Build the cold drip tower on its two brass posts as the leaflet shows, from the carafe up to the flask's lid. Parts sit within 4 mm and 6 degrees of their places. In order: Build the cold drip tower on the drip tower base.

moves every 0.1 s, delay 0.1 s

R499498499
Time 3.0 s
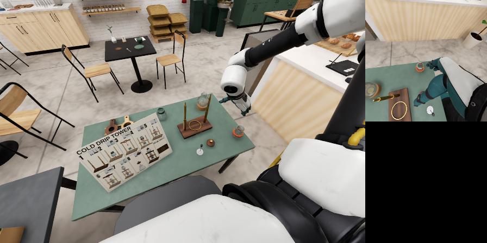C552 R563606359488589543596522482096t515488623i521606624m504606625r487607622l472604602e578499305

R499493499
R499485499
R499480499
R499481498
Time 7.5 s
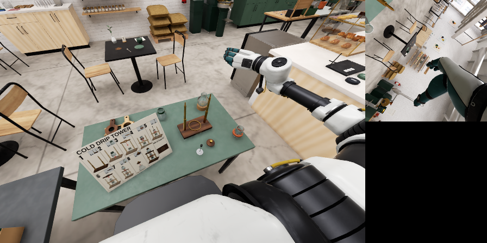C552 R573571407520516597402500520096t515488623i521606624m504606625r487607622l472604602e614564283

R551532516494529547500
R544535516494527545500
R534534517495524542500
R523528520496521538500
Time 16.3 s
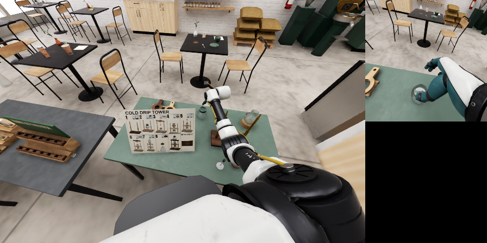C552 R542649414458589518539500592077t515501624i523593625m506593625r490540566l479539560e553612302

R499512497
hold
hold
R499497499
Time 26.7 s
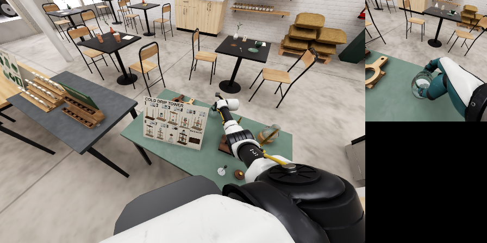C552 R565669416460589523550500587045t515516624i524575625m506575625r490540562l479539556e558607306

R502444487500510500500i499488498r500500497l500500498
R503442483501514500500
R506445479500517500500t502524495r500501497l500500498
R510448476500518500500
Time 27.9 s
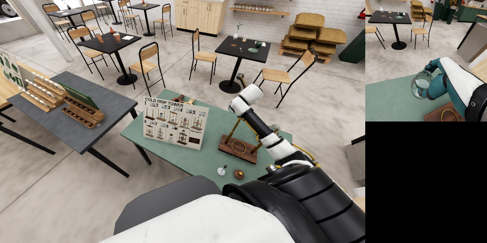C552 R588625385481589543591499541045t515515624i524575625m506575626r490543556l478542551e596603279

R523530464499511500500
R515534460500509500500
R507532457500507500500
R502530453500506500500
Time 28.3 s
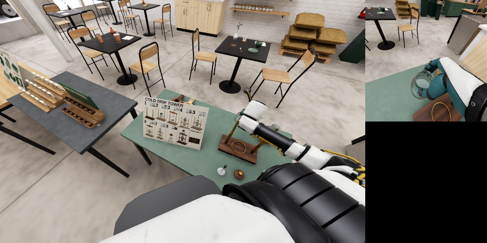C552 R597638369487588545596500528045t515515624i524575625m506575626r490543556l478542550e611588268

R498527452499506500500
R495526450499505500500
R493525454499504500500
R493525460500503500500
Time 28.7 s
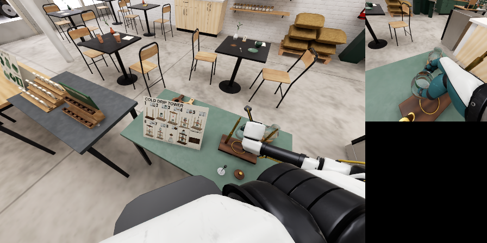C552 R597649350491589545598500520045t515515624i524575625m506575626r490543556l478542550e616580260

R494523470
R495521480500502500500
R496515490
hold
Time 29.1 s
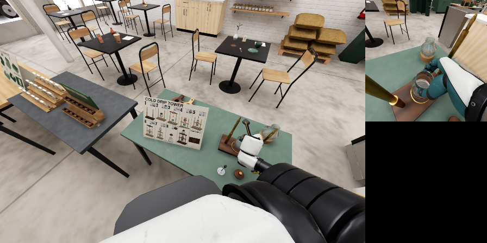C552 R595659339492588546599500517045t515515624i524575625m506575626r490543556l478542550e609593245

hold
hold
hold
hold
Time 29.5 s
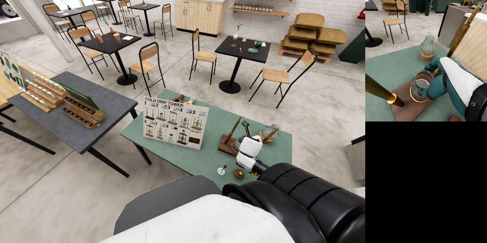C552 R595660339492589546599500517045t515515624i524575625m506575626r490543556l478542550e607596243

hold
R498499501
R498499502
hold
R498499501
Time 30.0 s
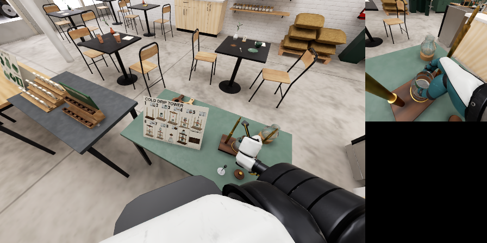C552 R595660339492589546599500517045t515515624i524575625m506575626r490543556l478542550e607597243

hold
hold
hold
R499500501500500498500
R499503501499500497500
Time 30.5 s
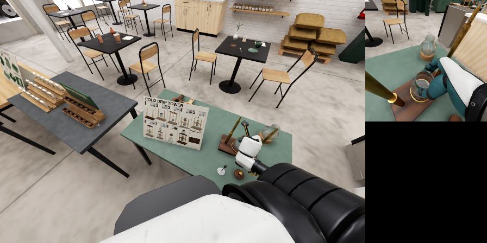C552 R595660339492589546599500517045t515515624i524575625m506575626r490543556l478542550e606598243

R498505501499500496500
R497505501499500497500
R497505501
R498504500
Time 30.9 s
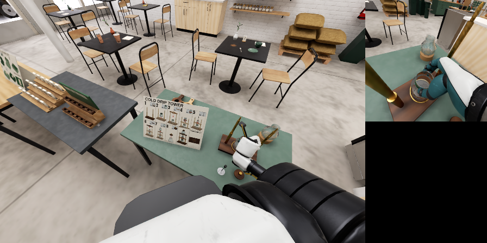C552 R595663339496589545598496517045t515515624i524575625m506575626r490543556l478542550e601604241

R499504500
R499505500
R499505500
R498504500
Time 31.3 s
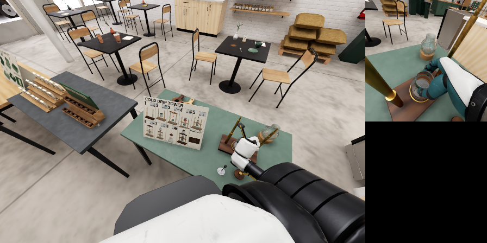C552 R595665339496589545598496517045t515515624i524575625m506575626r490543556l478542550e599606240

R498504500
hold
R499498500t500523496
R499497501
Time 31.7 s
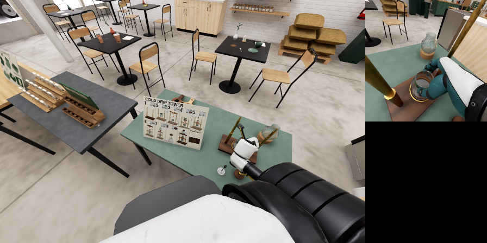C552 R595667339496589545598496517044t517516624i525575626m506575626r490543556l478542550e597608240

hold
hold
hold
hold
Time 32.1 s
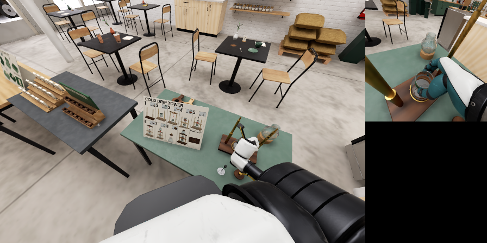C552 R595666339496589545598496517045t515515624i524575626m506575626r490543556l478542550e598607240

R499499500t500515498i499493499m500493498
Rt500503500i500499500m500499500
Rt500498500i500502500m500502500
Rt500496500i500504500m500504500
Rt500493500i500508500m500509500r500499501l500499501
Rt500487499i499516499m500516499r500499502l501497503
